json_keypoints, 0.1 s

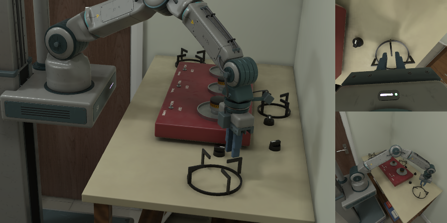R 612 -331 906, 0 0 -100, 51 -86 0, 23. Base. Camera 597 -1652 1627, -11 90 -42, 99 14 3
{"arm": {"points": [612.8, -330.2, 1026.1, 601.5, -312.4, 906.1, 623.0, -349.1, 906.1]}, "base": [0.0, 0.0, 0.000]}

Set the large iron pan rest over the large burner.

{"arm": {"points": [612.8, -330.2, 1016.0, 601.6, -312.4, 896.0, 623.0, -349.1, 896.0]}, "base": [0.1, 0.0, 0.000]}
